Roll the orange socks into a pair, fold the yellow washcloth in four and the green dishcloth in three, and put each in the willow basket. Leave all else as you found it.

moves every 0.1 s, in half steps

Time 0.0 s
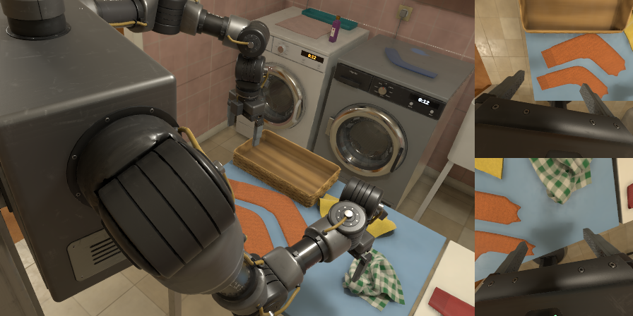C538 R575695394500600500561500421110e517654346 L517671488500600500561500421110e460584494

hold
hold
R503496508502498496500
R507492521503496493500
R512484539504492487500
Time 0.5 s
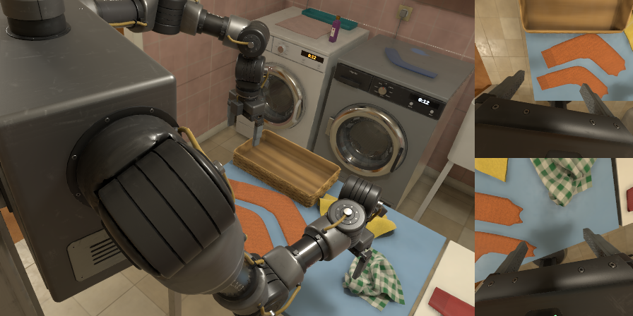C538 R576694396503600501562499422110e517654346 L517671488500600500561500421110e460584494

R516478554506488483500
R517472570509484478500
R516466586512480475500
R511460601517476470500
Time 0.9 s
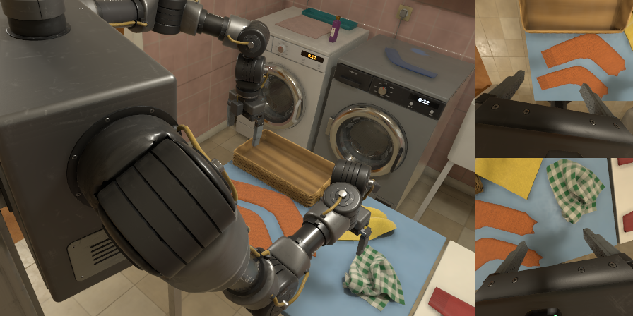C538 R579688410517598508570494429110e521652347 L517671488500600500561500421110e460584494

R504458611519472469500
R495456620520468468500
R481456626522464468500e540470519
R464458629523460471500e544466519
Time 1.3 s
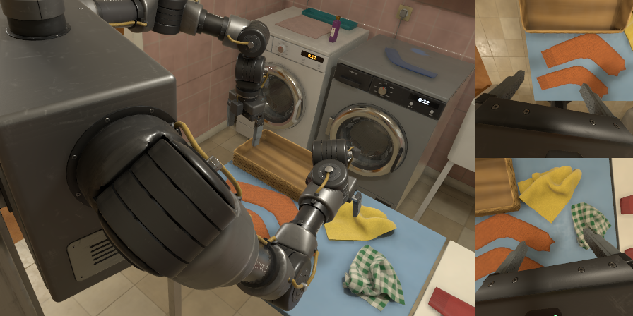C538 R578680432533591525581486443110e528647350 L517671488500600500561500421110e460584494

R449468624521456475500e545466517
R433480614519450478500e543466517
R419496598515448483500e544464515
R410514576512446488500e544462510
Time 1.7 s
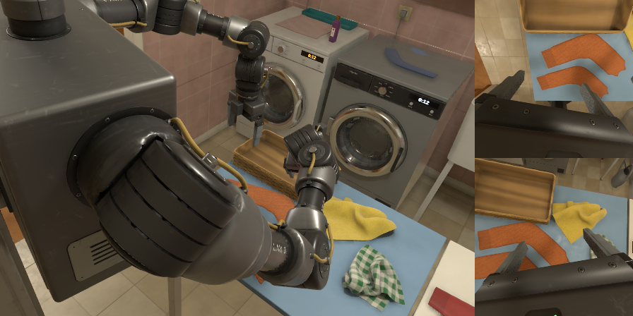C538 R565678453535582545592478469110e536640354 L517671489500600500561500421110e460584494

R405534554505446494500e544458510
R407554526498448499500e544456510
R412568502493452505500e545452513
R426576479486458511500e544450515
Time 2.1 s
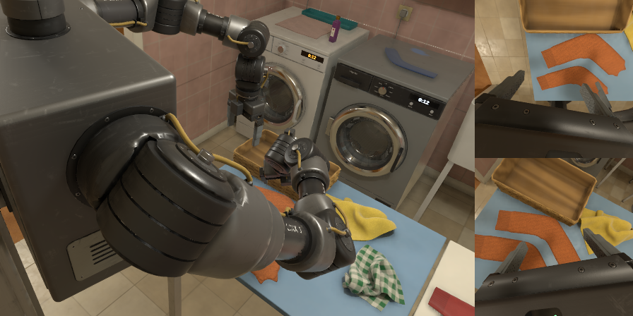C538 R548688458519583553597478500110e544632356 L517671488500600500561500421110e460584494

R442576463481464515500e541444520
R461570452478472518500e537440525
R483562443475482519500e534434530
R504552437471490519500e529430532
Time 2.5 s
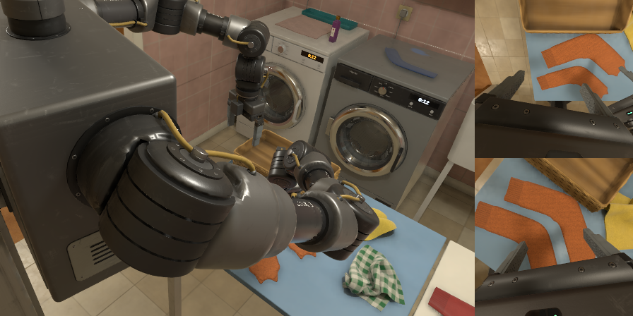C538 R542701449502590543598489518110e551622360 L517671488500600500561500421110e460584494

R527538435470498516500e525430535
R544526432469504514500e522430533
R560512431470510512500e519432529
R569502431471512508500e516436526
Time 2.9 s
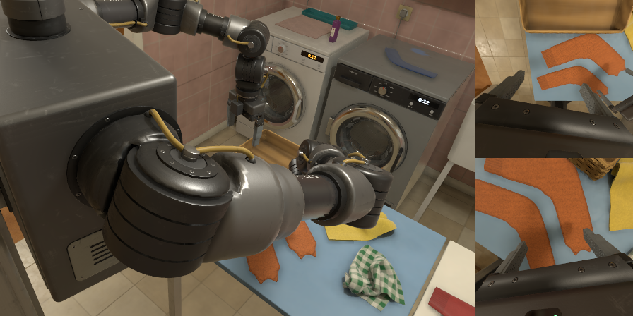C538 R551705436495597525599501515110e556609365 L517671489500600500561500421110e460584494

R576492435471516506500e511440523
R577484437474518503500e512446521
R576476444475520501500e507450517
R571474450480518499500e509454513
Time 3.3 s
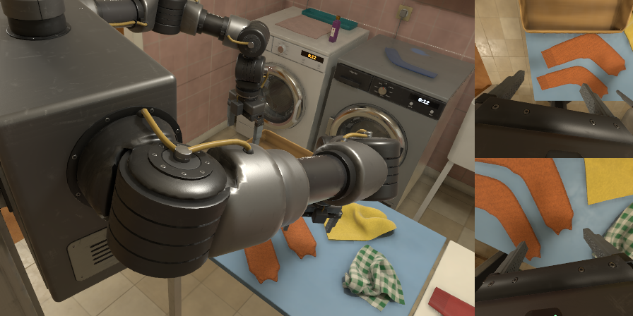C538 R565702425495599509600505503110e559598368 L517671488500600500561500421110e460584494

R560474458483516498500e505464509
R550476466486514497500e502470510
R539478475490512497500e504478506
R526486484494508499500e501484507
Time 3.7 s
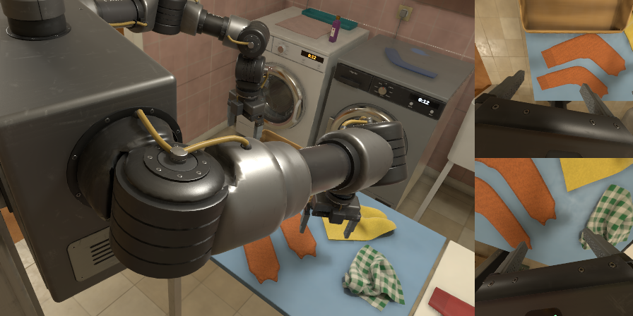C538 R574698419496600502600504494110e559593370 L517671488500600500561500421110e460584494

R513492491e503492504
R504498495498500499500
hold
hold
hold
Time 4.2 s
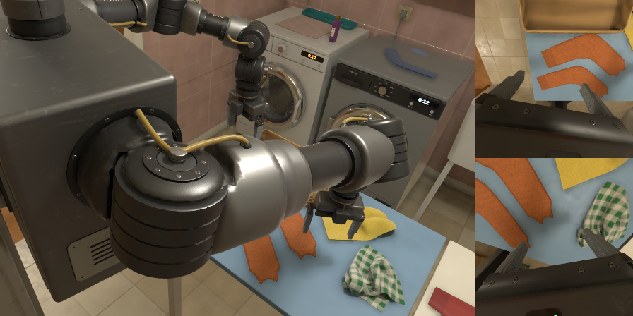C538 R575697418497600500600503493110e560591370 L517671488500600500561500421110e460584494

R500500500500500500460 L490508448502522496460e500484504
R500500500500500500460 L477516396503542495460e498482504
R500498500500500500460 L465524356501558494460e505490498
R498498499500500500460 L463524351501558494460
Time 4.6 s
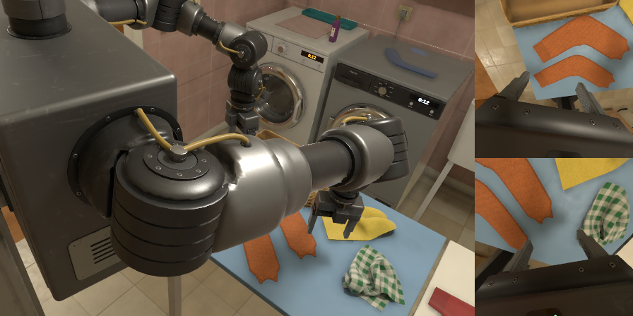C538 R575697418497600500600503493080e560591370 L514673474503600501543500410084e460582494

R498500499500500500466 L465528352501560494462
L468528355501558494500
L468532355501560494500
L467532357501558494500
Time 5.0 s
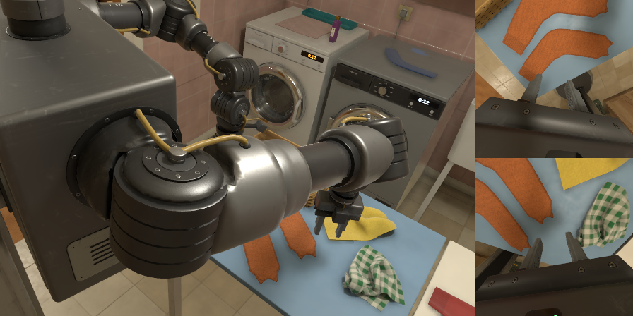C538 R575697418497600500600503493046e559591370 L508679447507600500506500400046e466587489

L467534357501558494500e557538437
L467534357500554496500
Re500510496 L469536358500548496500
L469538358500542496500
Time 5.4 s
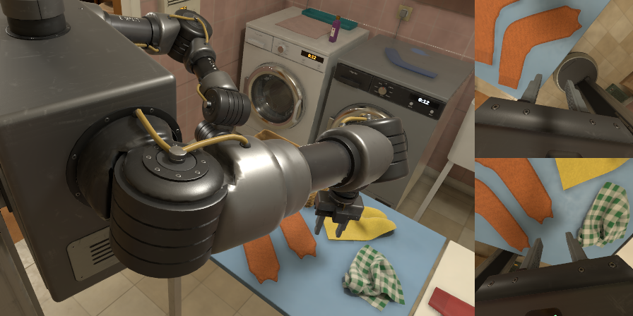C538 R575697418497600500600503493046e559592370 L501685420510599498471501404046e477595476

L468542360500538496500
L468542360500536496500
L467544362502536496500
L471542368502534496500e534548379
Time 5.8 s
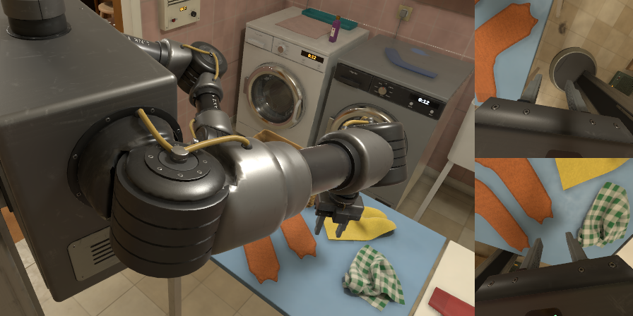C538 R575697418497600500600503493046e559593370 L495693394512599495448502414046e487606455

L478528412502524496500e522528417
L491512460
hold
hold
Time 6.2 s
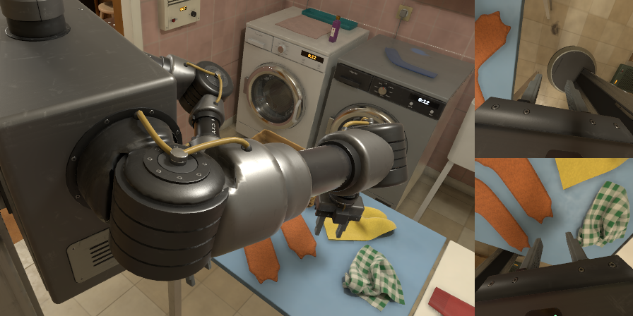C538 R575697418497600500600503493046e560593370 L493697382513599495440504420046e489610443

hold
L500500500
R499498497
R499498497
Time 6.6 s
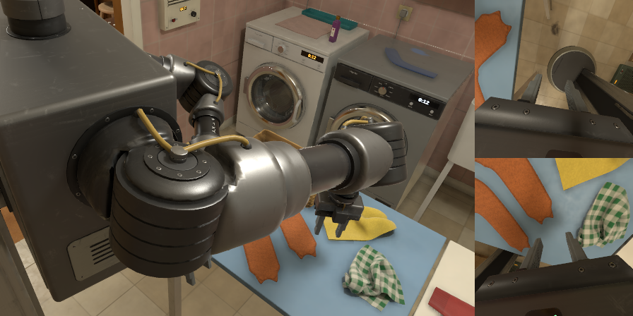C538 R575697418497600500600503493046e560593370 L493697382513599495440504420046e489610444

hold
hold
hold
B500500503
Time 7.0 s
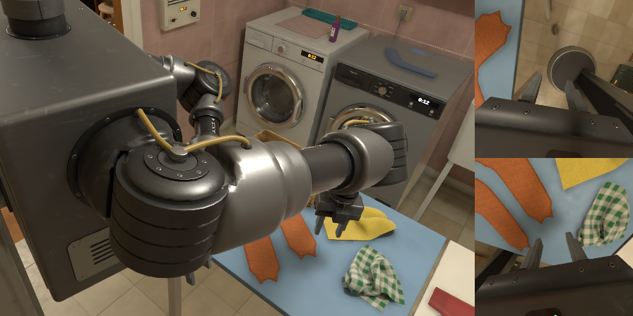C538 R575697418497600500600503493046e560592370 L493697382513599495440504420046e489610444

B500500507
B500500514
B500500520
B500500526
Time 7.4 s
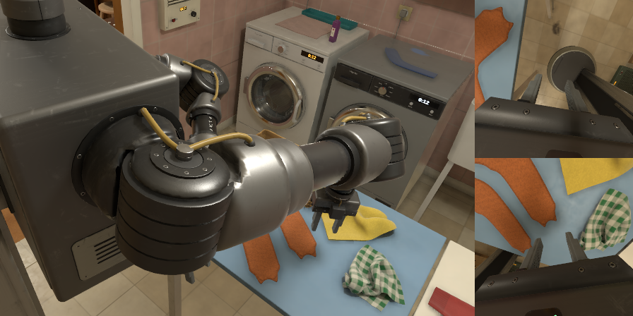C538 R573697423496600500600504496046e559592374 L492697384513599495442504418046e486610446

B500500530
R497500501 B500500536
B500500541
L497500501 B500500546
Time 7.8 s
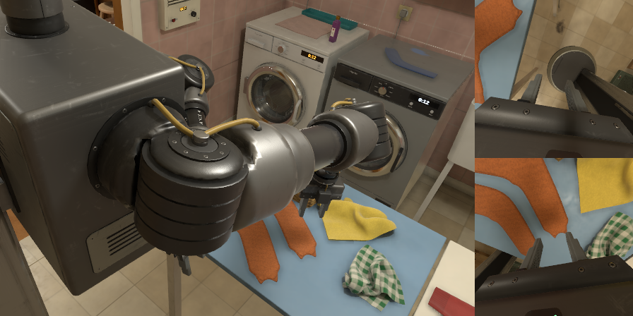C538 R565697436496600500600504506046e556592387 L489697390514599497451504413046e477610450

R499498502 B500500551
B500500557
B500500561
R497500501 B500500564
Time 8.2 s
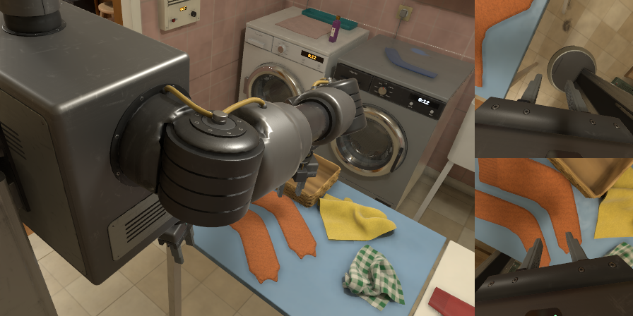C538 R551697456497600499598504522046e550592405 L482697398514599499465504406046e461610456

B500500568
B500500573
B500500576
B500500578
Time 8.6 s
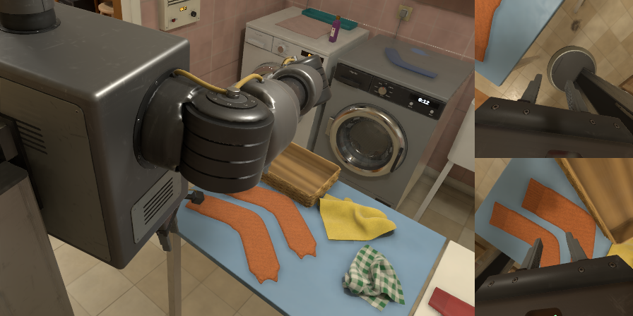C538 R527697478497600499591504541046e537592428 L472697407514599502485504401046e440610460

B500500582
B500500584
L500500500500498500500 B500500586
R497498501 B500500587
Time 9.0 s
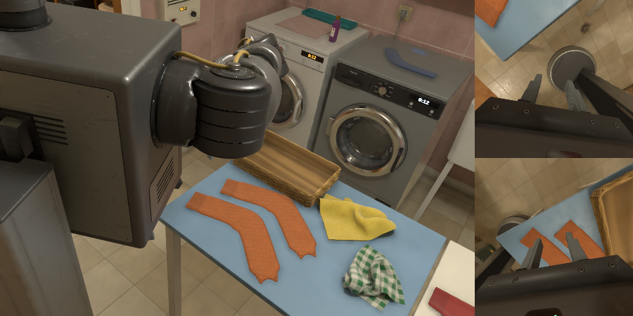C538 R495697497497600498579504562046e516592451 L458697415513599505509504400046e415610458

B500500589
B500500591
B500500592
B500500591
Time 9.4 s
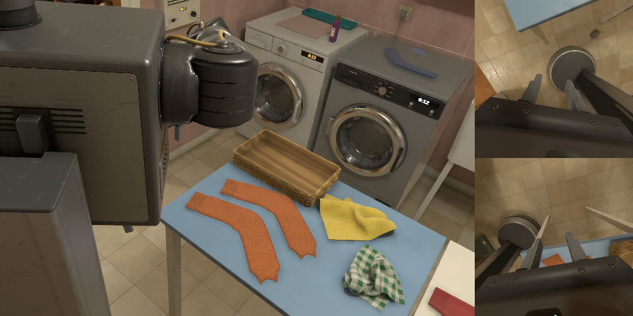C538 R456697508498600497560504580046e488592469 L442697420512599508535504406046e389610450

R501500498 B500500591
B500500592
B500500592
B500500589
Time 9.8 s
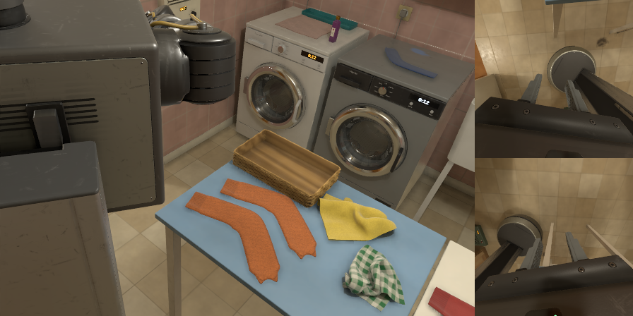C538 R416697509499600497538504593046e457593479 L425697420509599511558504419046e365610435

B500500587
B500500586
B500500584
B500500582
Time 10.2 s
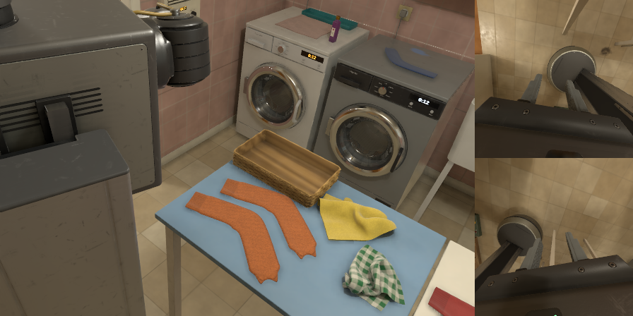C538 R379697500500600497514504599046e426593481 L409697415506599513576504435046e348610416

B500500578
B500500575
B500500572
B500500568
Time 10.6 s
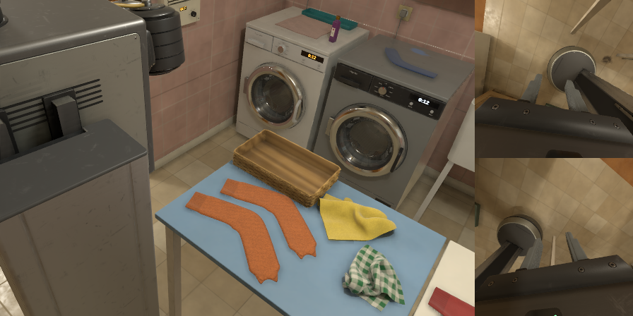C538 R348697484500600497492503600046e399593476 L396697409503599514588504453046e336610396

B500500564
R502500501 B500500558
B500500555
B500500550
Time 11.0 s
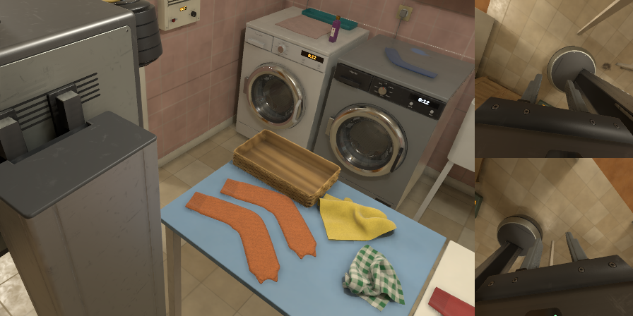C538 R327697468501600497475503597046e378593469 L388697402501599514595504469046e331610379

B500500545
R502498501 B500500540
B500500534
B500500529
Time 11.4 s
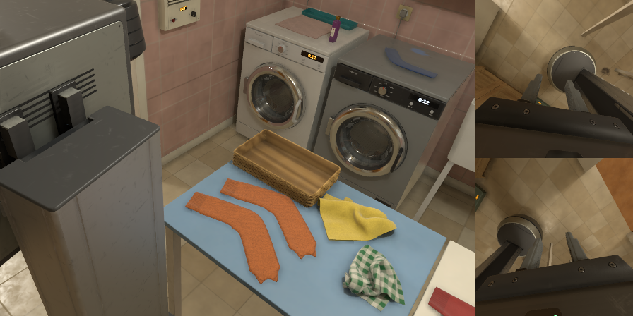C538 R315697455501600497464503593046e365592462 L382697396499599514598504480046e328610367

L502500501500502500500 B500500523
R502500501 B500500518
B500500512
B500500506
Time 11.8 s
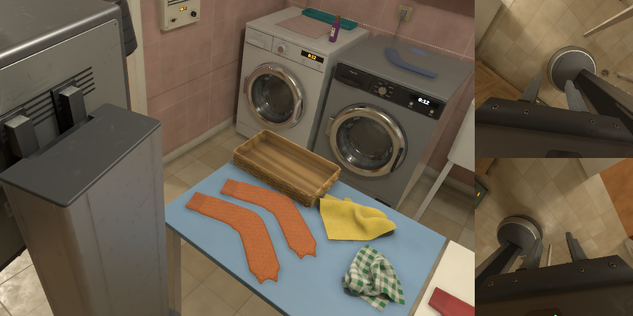C538 R310697448501600497459503591046e359592458 L380697393498599514599504485046e328610361

B502500500
R501500503 B505500494
B511500486
L499500502 B517500478
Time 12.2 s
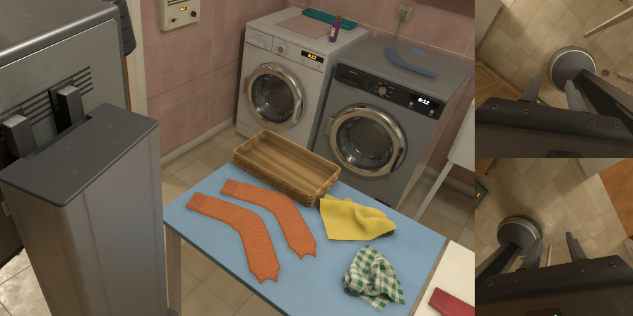C538 R309697451501600497460503592046e359592460 L379697394498599514599504484046e326610363

L498500504 B524499471
R498504504 B529499465
B534499459
B539498454
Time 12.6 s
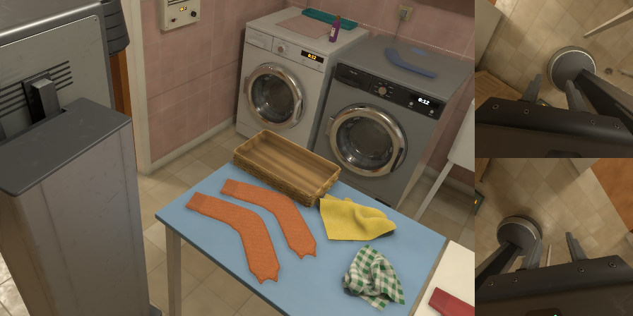C538 R309697467501600497469503595046e359592472 L373697405500599514597504474046e317610378

R502500501500502500500 B544498447
B549498442
B553497437
R500500504 B558496430
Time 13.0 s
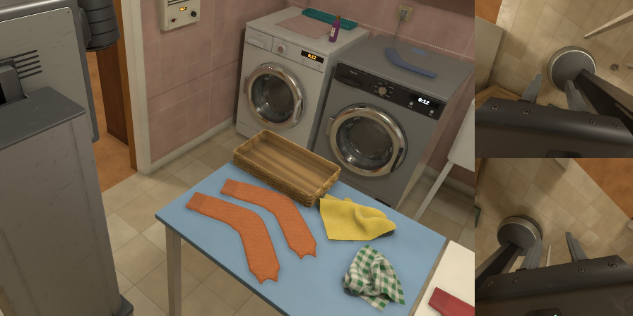C538 R312697495500600497485503599046e363592492 L365697423502599514591504459046e306610406

L501500503 B562496427
B565496424
B567495420
B569494416
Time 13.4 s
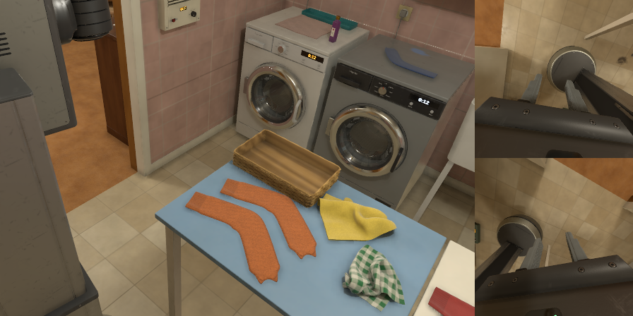C538 R323697532500600497508503600046e372592517 L359697450506599513580504440046e297610446

B571494415
R504500502 B574494414
B575494413
B575494412
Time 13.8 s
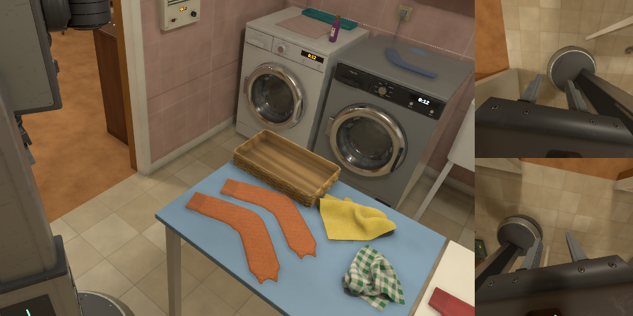C538 R345697569499600497532503595046e388592543 L359697481509599512562504422046e299610493

B574494412
B575493411
B574493411
B572494415
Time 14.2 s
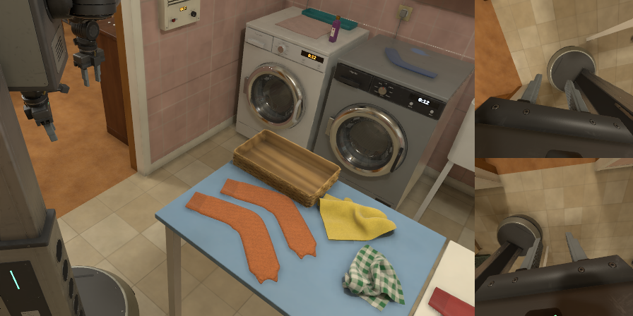C538 R377697601498600497556503583046e412592564 L367697511511599509540504408046e312610538

B570494419
B569494419
B566494422
B562495428
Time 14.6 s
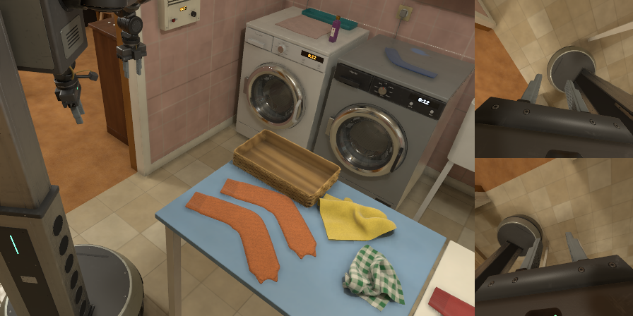C538 R412697622498600498573503568046e437592578 L382697537513599506518503402046e334610576

B560495431
B555496436
B551496441
R497498496 B547497447
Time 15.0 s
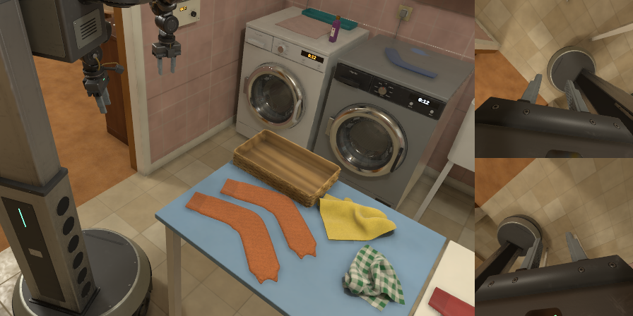C538 R444697632497600498585504552046e461592584 L398697555514599503498503400046e359610603

B542497453
R498498499 B536498460
R498498499 B531498466
B526498474
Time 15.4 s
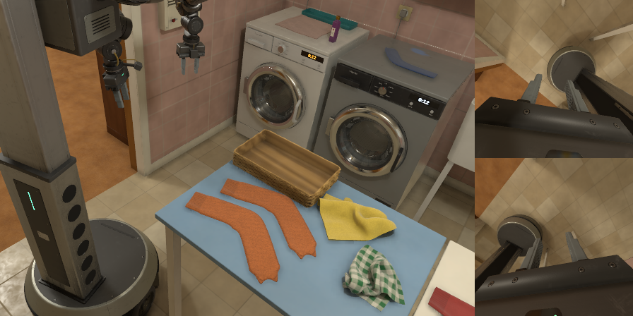C538 R467697636497600499591504540046e476592585 L411697565514599501485504401046e379610617

B520499480
B514499488
R496498500 L496500500 B508499493
hold
